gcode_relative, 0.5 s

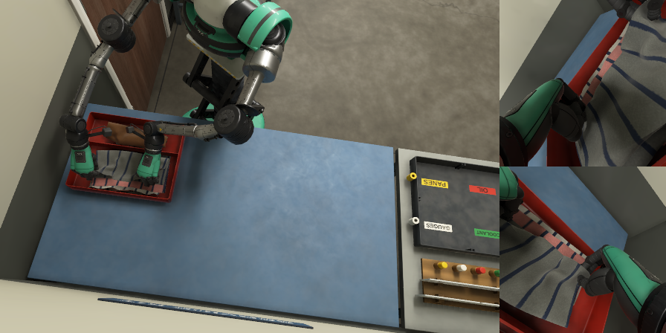R 655 -24 872, -8 -7 -99, 72 69 -10, 0, tips 14 45 121, 21 54 125, 4 56 124, -12 51 122, -28 53 109. L 546 139 843, 12 21 -97, -92 -34 -18, 0, tips 21 -44 80, 19 -41 121, 6 -44 75, -10 -40 66, -22 -39 60. Base. Camera 652 630 2083, -31 -19 -93, -67 74 7

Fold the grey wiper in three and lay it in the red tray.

T2 G91 G1 X-0.1 Y-6.1 Z-0.2
